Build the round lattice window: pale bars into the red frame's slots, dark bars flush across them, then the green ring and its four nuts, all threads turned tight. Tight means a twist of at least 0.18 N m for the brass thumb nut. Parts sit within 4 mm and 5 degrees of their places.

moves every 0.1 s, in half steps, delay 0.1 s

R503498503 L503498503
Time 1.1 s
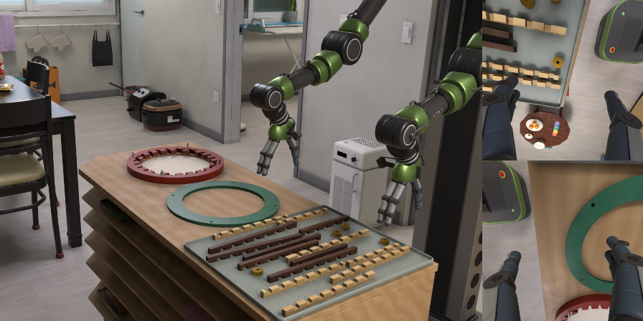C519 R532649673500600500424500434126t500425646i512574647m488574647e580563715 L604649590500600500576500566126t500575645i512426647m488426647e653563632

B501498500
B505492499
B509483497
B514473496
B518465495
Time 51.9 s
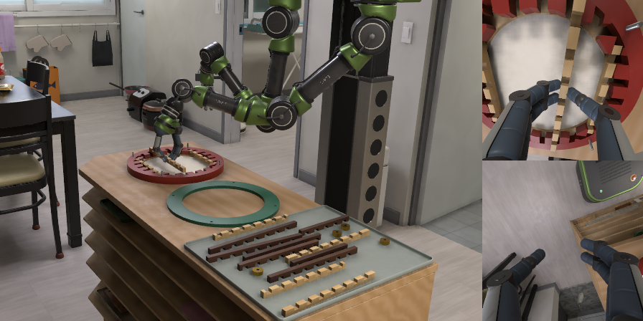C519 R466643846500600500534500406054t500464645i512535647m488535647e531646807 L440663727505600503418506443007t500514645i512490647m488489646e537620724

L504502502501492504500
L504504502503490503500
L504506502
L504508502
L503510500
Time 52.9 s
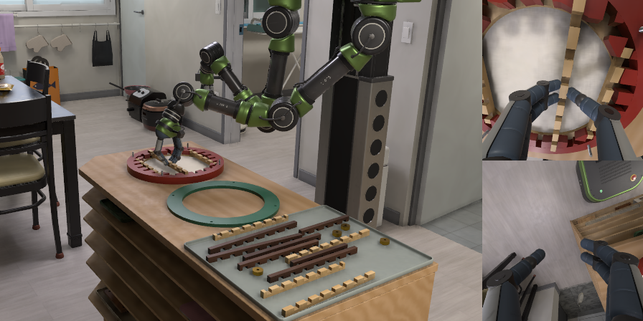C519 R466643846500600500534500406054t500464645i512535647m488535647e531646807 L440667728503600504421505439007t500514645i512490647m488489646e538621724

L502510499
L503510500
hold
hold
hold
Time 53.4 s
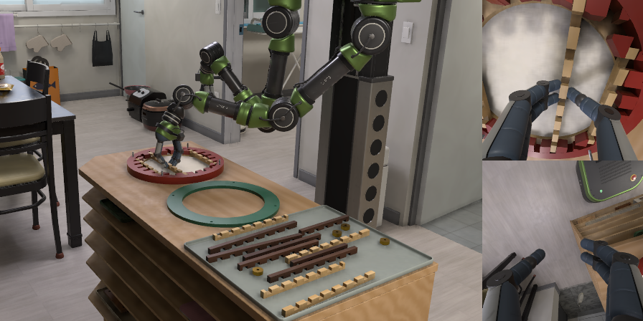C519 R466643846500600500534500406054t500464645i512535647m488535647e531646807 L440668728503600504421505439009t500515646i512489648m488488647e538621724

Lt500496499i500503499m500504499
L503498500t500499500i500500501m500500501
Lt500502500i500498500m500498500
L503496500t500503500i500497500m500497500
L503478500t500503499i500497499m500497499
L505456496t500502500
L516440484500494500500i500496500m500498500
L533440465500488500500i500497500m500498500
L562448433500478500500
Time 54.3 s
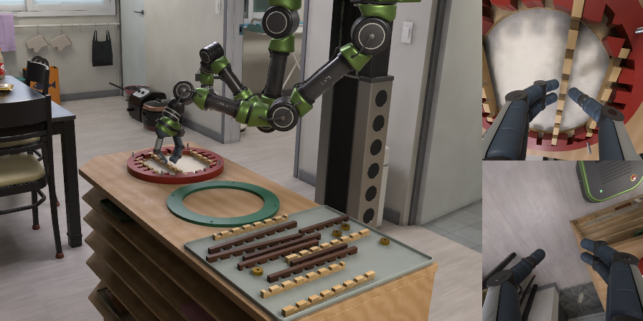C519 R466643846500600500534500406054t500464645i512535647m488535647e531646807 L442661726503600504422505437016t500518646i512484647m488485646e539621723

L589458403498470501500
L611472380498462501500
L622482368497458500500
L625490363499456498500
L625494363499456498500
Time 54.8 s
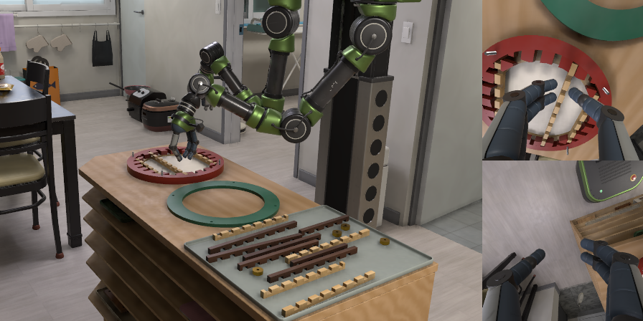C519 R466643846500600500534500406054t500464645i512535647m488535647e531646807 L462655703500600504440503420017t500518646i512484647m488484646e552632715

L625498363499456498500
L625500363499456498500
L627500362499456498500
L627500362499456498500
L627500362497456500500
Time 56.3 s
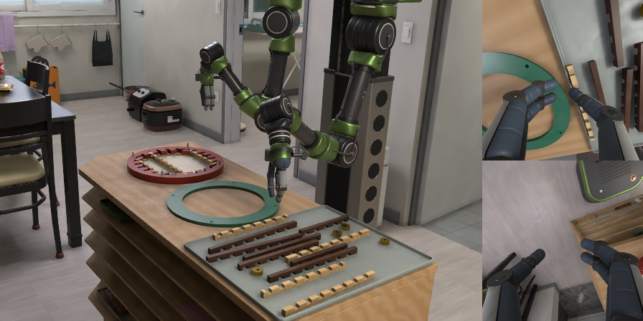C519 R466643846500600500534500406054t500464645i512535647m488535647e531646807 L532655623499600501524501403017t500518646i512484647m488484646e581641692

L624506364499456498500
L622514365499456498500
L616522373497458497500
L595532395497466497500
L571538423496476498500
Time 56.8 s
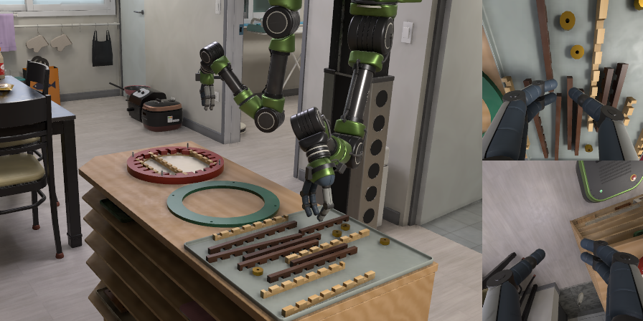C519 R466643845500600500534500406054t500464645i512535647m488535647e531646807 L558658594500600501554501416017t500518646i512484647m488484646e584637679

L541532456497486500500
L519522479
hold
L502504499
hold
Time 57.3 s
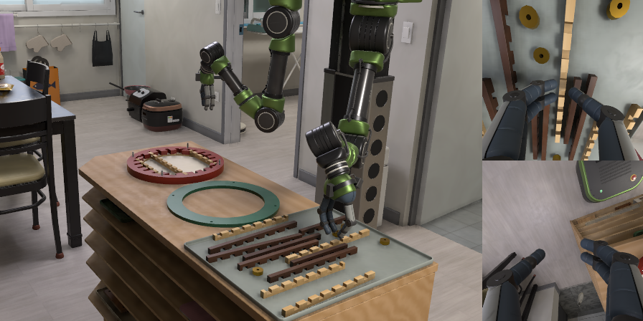C519 R466643845500600500534500406054t500464645i512535647m488535647e531646807 L563663588500600500559500419017t500518646i512484647m488484646e585637677

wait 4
L500500503
hold
L500500503
hold
hold
L514488514
L528478524
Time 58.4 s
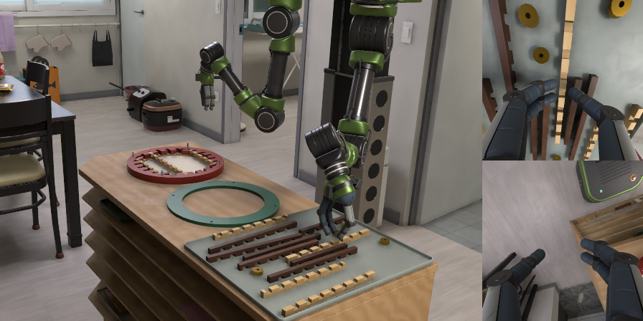C519 R466643845500600500534500406054t500464645i512535647m488535647e531646807 L563663588500600500559500419017t500518646i512484647m488484646e585637677

L540476532
L542480532
L533488524
hold
hold
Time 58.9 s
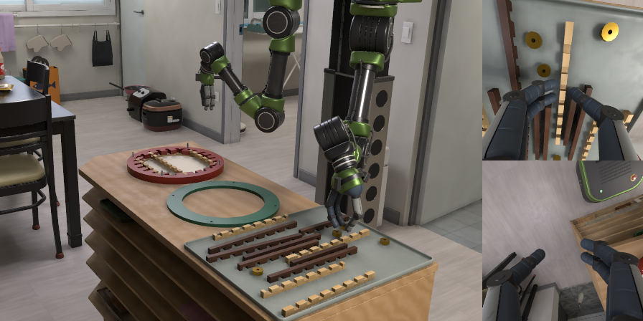C519 R466643846500600500534500406054t500464645i512535647m488535647e531646807 L569660594500600500559500419017t500518646i512484647m488484646e589639681

hold
hold
hold
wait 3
L503516500
L503532500500498500500
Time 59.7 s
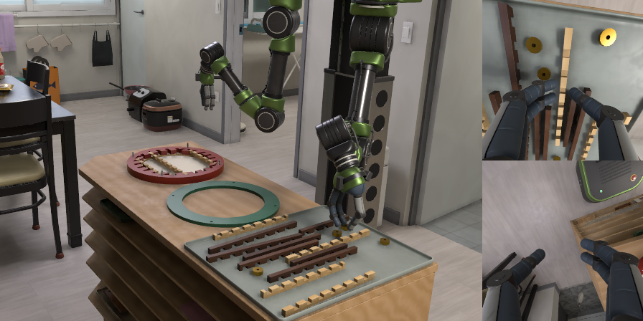C519 R466643845500600500534500406054t500464645i512535647m488535647e531646807 L570660594500600500559500419017t500518646i512484647m488484646e589639682

L503544500
L501542502
L501534502
L501524502
L501514502
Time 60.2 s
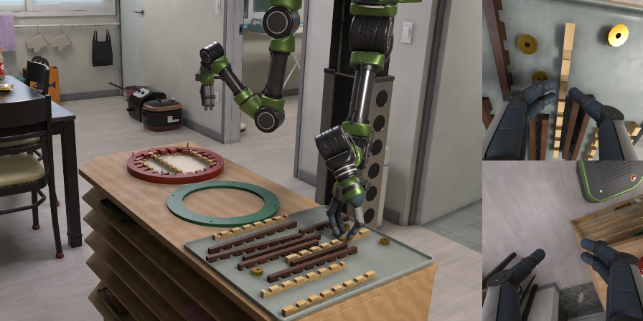C519 R466643845500600500534500406054t500464645i512535647m488535647e531646807 L570667594500600500560500420017t500518646i512484647m488484646e590640684

hold
L501502502
hold
hold
L501500502t500496500i500504500m500504500
L501502502t500495500i500505500m500505500
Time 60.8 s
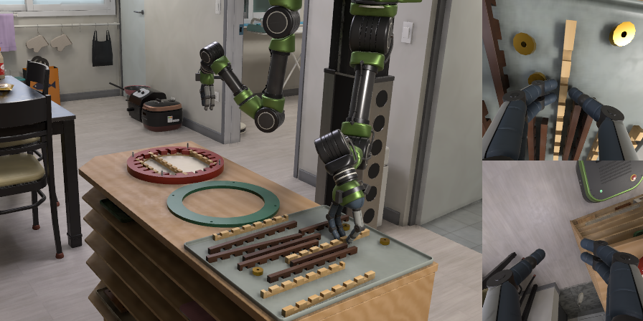C519 R466643845500600500534500406054t500464645i512535647m488535647e531646807 L570669594500600500560500420016t500517646i512484647m488484646e590640684

Lt500495500i500505500
Lt500495500i500505500m500505500
Lt500499500i500501500m500501500
Lt500494497i500504498m500504498
Lt500490495i500507497m500507497
Lt500488494i500509496m500509496
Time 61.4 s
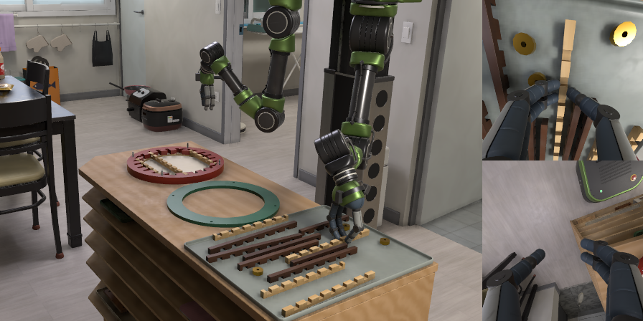C519 R466643845500600500534500406054t500464645i512535647m488535647e531646807 L570669594500600500560500420007t500512645i512488647m488488647e590640684

L501494502
L501490502i500510496m500510496
L501482502t500490496
L501474502
L501458502
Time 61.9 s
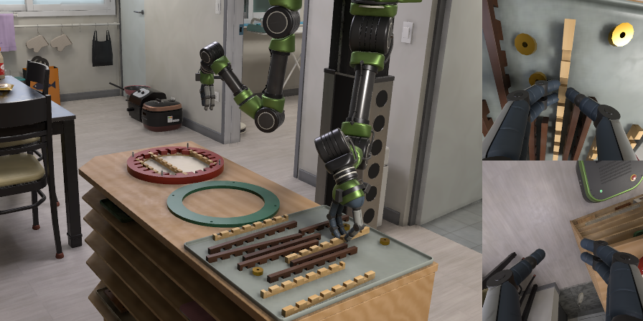C519 R466643845500600500534500406054t500464645i512535647m488535647e531646807 L570667594500600500560500420007t500512645i512488647m488488646e590640684

L498444501500502500500
L489428512500506500500
L475420529500510500500
L449424560500520500500
L423436589500530500500
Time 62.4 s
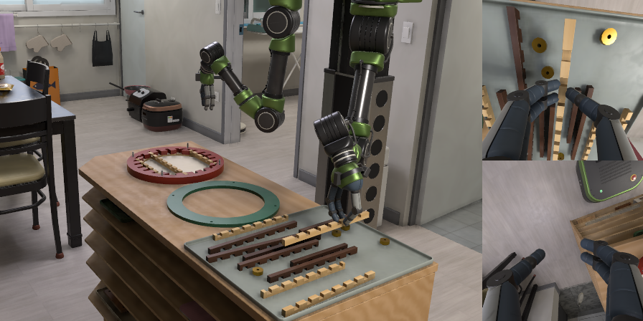C519 R466643845500600500534500406054t500464645i512535647m488535647e531646807 L566654597500600500556500417007t500512645i512488647m488488646e587639682

L403456611501538502500
L391472626503544500500
L387484630503546500500
L384492632503546500500
L384498632504546502500
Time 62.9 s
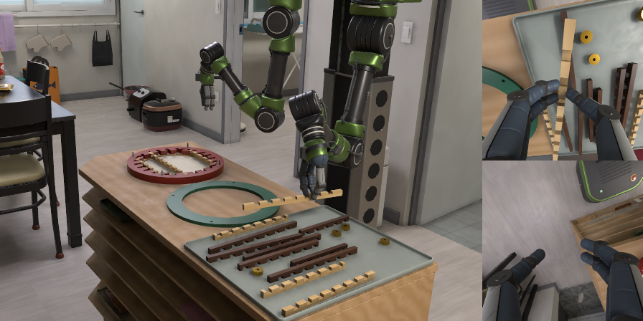C519 R466643846500600500534500406054t500464645i512535647m488535647e531646807 L543648624500600500527500404007t500512645i512488647m488488646e584642693

L382500634504546502500
L382500634504548502500
L382500634503548500500
L382500634503548500500
L382500634504546502500
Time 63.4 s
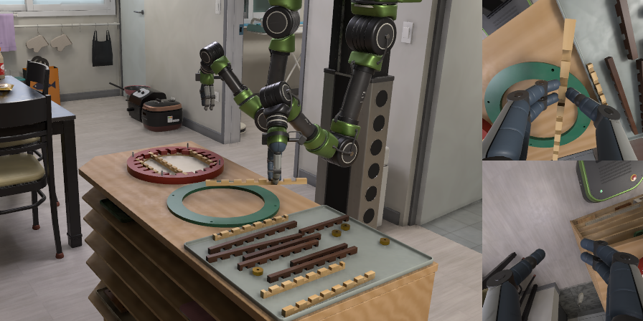C519 R466643846500600500534500406054t500464645i512535647m488535647e531646807 L522648648501600501498501400007t500512645i512488647m488488646e581643702

L381500632504546502500
L381500632503546503500
L381500632501548502500
L382500634503548500500
L382500634503546500500
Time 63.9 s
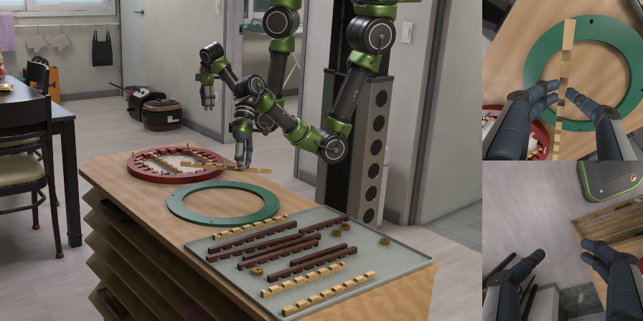C519 R466643846500600500534500406054t500464645i512535647m488535647e531646807 L498648674502600502466503406007t500512645i512488646m488488646e572641707

L382500634504546502500
L381500632504546502500
L381500632503546500500
L381504632503548500500
L384508632503548500500
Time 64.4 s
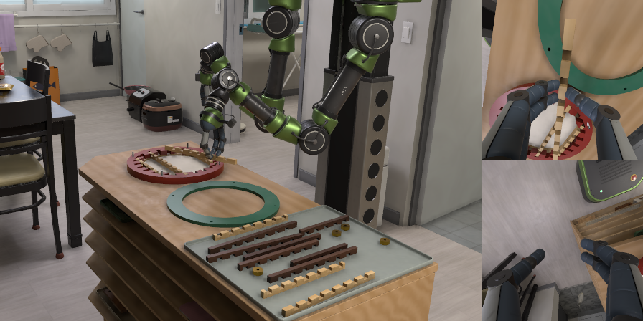C519 R466643846500600500534500406054t500464645i512535647m488535647e531646807 L472649703504600503436505424007t500512645i512488646m488488646e558635714

L385520628503546500500
L393532619503542500500
L414552597503534500500
L439564568503524503500
L466566541503514503500
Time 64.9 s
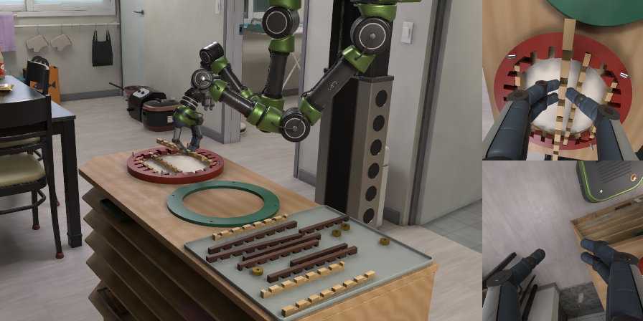C519 R466644846500600500534500406054t500464645i512535647m488535647e531646807 L454657724506600502419506442007t500512645i512488646m488488646e547628722

L486556517t500491497
L497538505
hold
L502508499
hold
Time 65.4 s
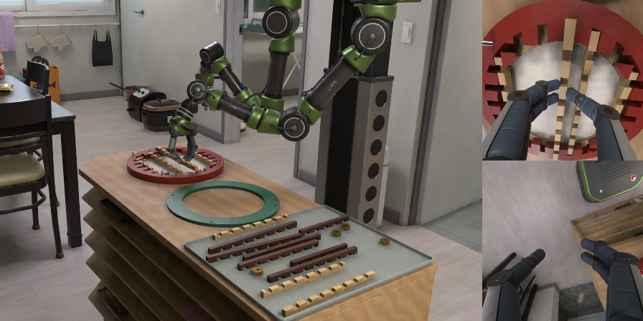C519 R466643846500600500534500406054t500464645i512535647m488535647e531646807 L453664725505600503418506443007t500513645i512489646m488488646e547629722

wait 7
L504498499
hold
hold
hold
hold
hold
L504498499503500500500
L504498499504500502500
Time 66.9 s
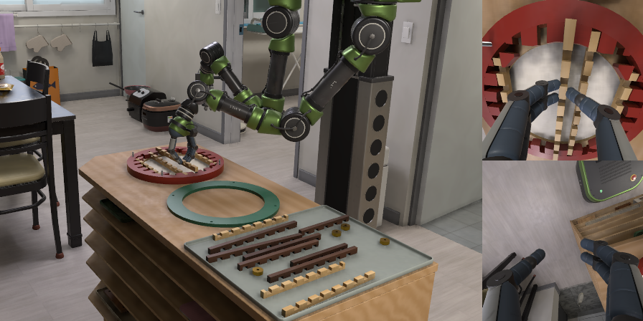C519 R466643846500600500534500406054t500464645i512535647m488535647e531646807 L453664725505600503418506443007t500513645i512489646m488488646e548629722

hold
L504502499504500502500
L503504500
L503508500
L503510500
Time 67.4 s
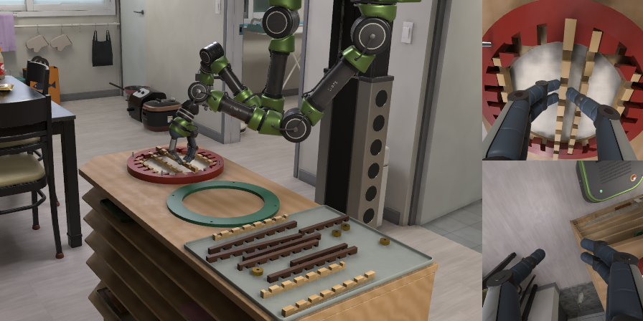C519 R466643846500600500534500406054t500464645i512535647m488535647e531646807 L453664725504600506418506444007t500513645i512489646m488488646e548629722

L504512499
L504512499
L503510500
L503510500
L503510500
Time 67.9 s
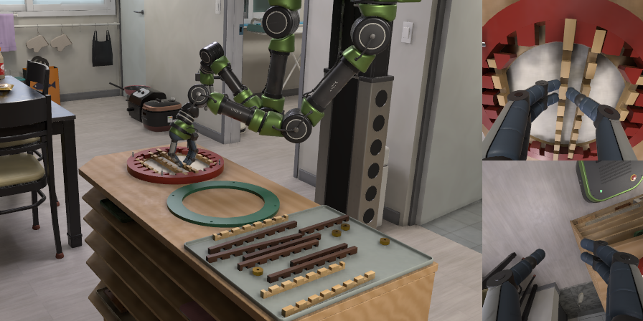C519 R466643846500600500534500406054t500464645i512535647m488535647e531646807 L453667725504600506418506443007t500513645i512489646m488489646e549630722

L503512500
hold
hold
hold
Lt500493497i500507497m500508497
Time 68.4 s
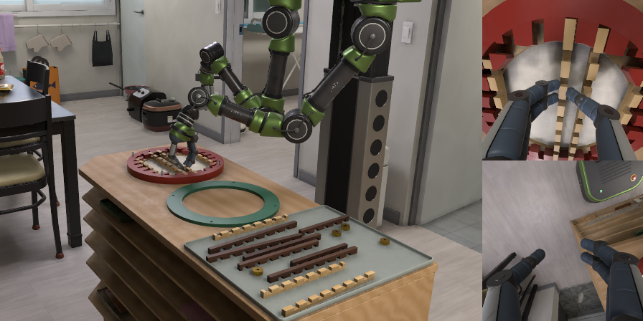C519 R466643846500600500534500406054t500464645i512535647m488535647e531646807 L453668725504600506418506444009t500513645i512488646m488488647e549630721

L502498499t500497499i500502499m500503499
Lt500501500i500499500m500499500
L502494499t500502500i500498500m500498500
L503476500t500503500i500497500m500497500
L505454496500498500500
L513436481500492500500t500502500
L524432460500484500500m500499500
L546444421498468501500i500499500m500499500
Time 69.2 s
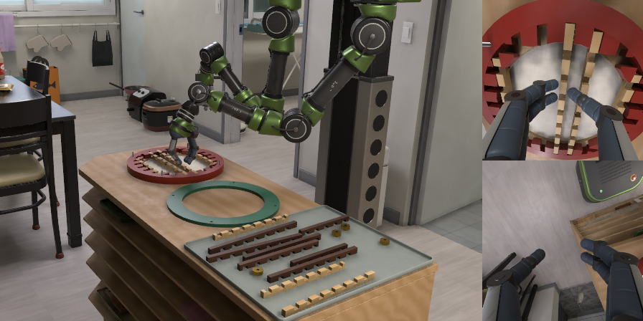C519 R466643846500600500534500406054t500464645i512535647m488535647e531646807 L454660723504600506420506441015t500517645i512485647m488485647e548630721

L566460386497454500500
L582478357497442500500
L589488344497438500500
L591494340497434500500
L592498338496434501500
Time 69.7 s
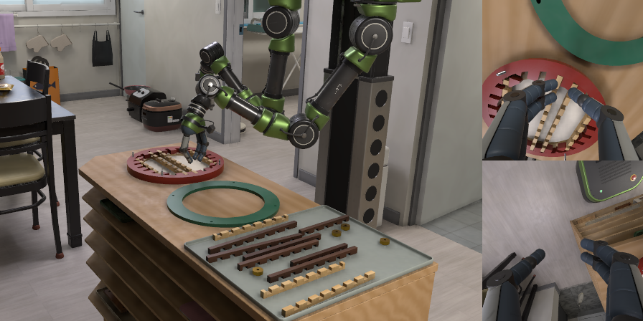C519 R466643846500600500534500406054t500464645i512535647m488535647e531646807 L467655699501600505443505418016t500517645i512484647m488484647e556634712

L592498338496434501500
L592498338496434498500
L594498337496434498500
L591498337496434498500
L591500337496434498500
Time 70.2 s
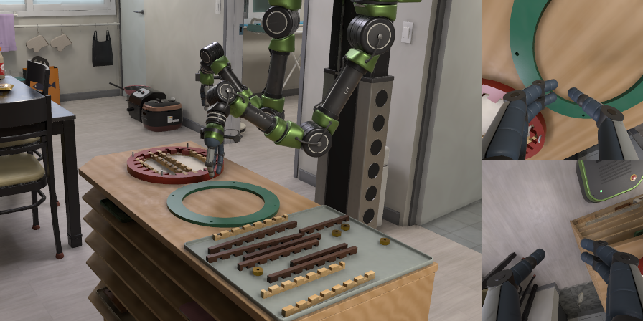C519 R466643846500600500534500406054t500464645i512535647m488535647e531646807 L486655663499600503489503401016t500517645i512484647m488484647e562637703

L592500338496434498500
L592502338496434498500
L592504338496434498500
L589512341496436498500
L587522348497438497500
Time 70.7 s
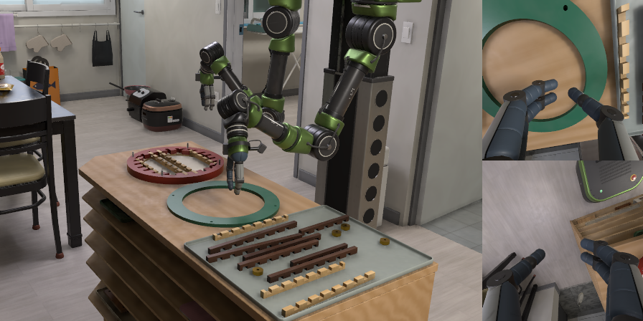C519 R466643846500600500534500406054t500464645i512535647m488535647e531646807 L504656631499600501535501406016t500517645i512484647m488484647e564635690

L572532376497450497500
L554538409497462497500
L532532448
L517520476497490500500
L506510492
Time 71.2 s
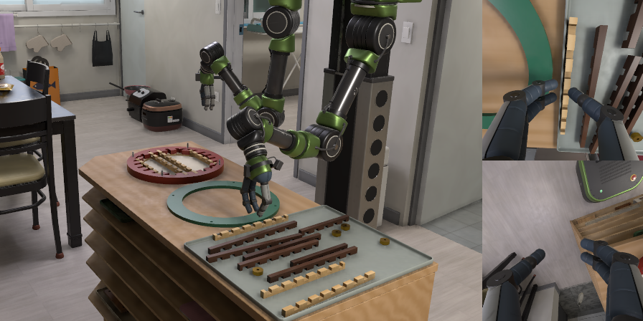C519 R466643845500600500534500406054t500464645i512535647m488535647e531646807 L514662613500600500557500418016t500517645i512484647m488484647e565632682

hold
hold
hold
L501500502
hold
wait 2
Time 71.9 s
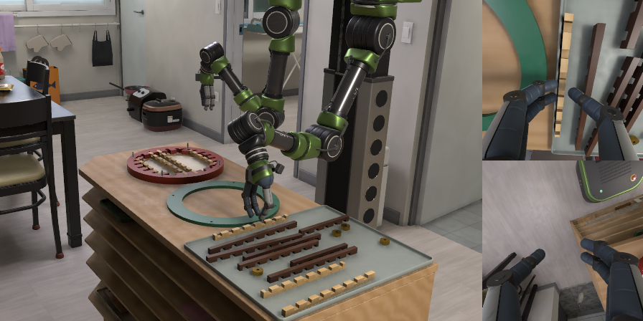C519 R466643846500600500534500406054t500464645i512535647m488535647e531646807 L514663613500600499557499418016t500517645i512484647m488484647e565633682

hold
L501500502
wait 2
L501500502t500499500i500501500m500501500
Lt500495499i500504499m500504499
L501500502t500499500i500501500m500501500
Lt500495499i500504499m500504499
L501504502t500499500i500502500m500502500
L501508502t500497499m500502499
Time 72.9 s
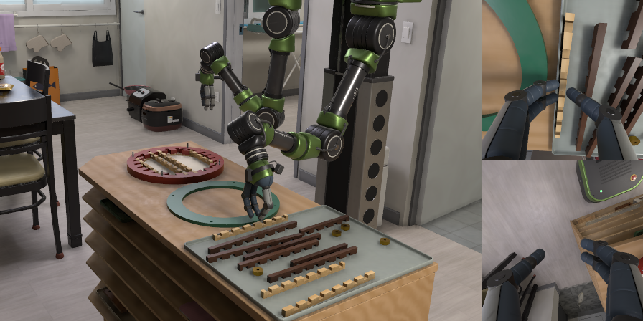C519 R466643846500600500534500406054t500464645i512535647m488535647e531646807 L514663613500600499557499418008t500513645i512487646m488487646e565633683

L501512502t500500501m500500501
L503514500t500498499i500502499m500502499
L503514500t500494498i500504499m500504499
L503514500t500501500i500500501m500500501
L503512500t500502501i500499501m500499501
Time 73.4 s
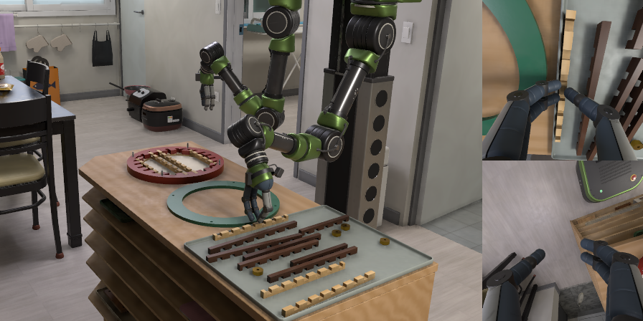C519 R466643846500600500534500406054t500464645i512535647m488535647e531646807 L514666613500600499557499418002t500509644i512490646m488490646e566633683

Lt500504502
L503504497
L503502495
L508500491
L511500488
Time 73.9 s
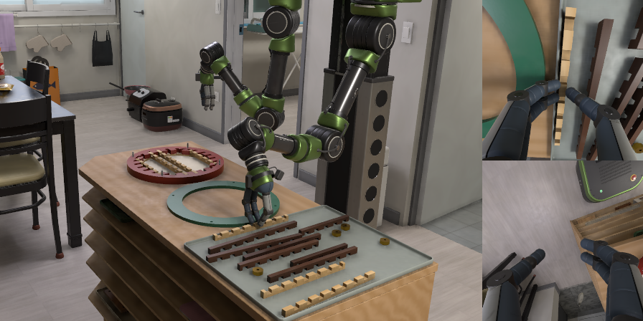C519 R466643846500600500534500406054t500464645i512535647m488535647e531646807 L514667612500600499557500418008t500513645i512488647m488488647e566633683

L513500484
L513500484
L511500485
L510500490
hold
